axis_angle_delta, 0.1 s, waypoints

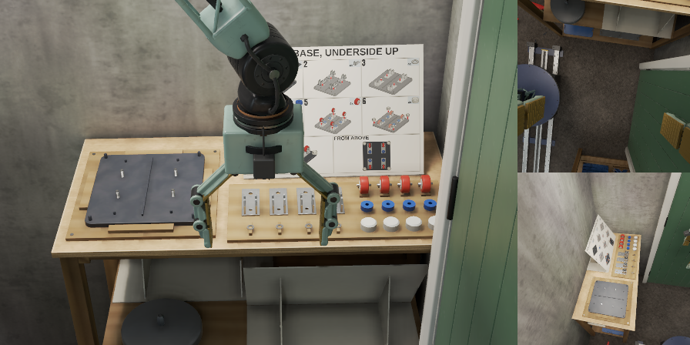R 218 -561 254, 0 0 -100, 0 -100 0, 176. Base. Camera -837 -568 1145, 81 1 -58, 0 -100 -2

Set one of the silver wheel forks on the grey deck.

stay
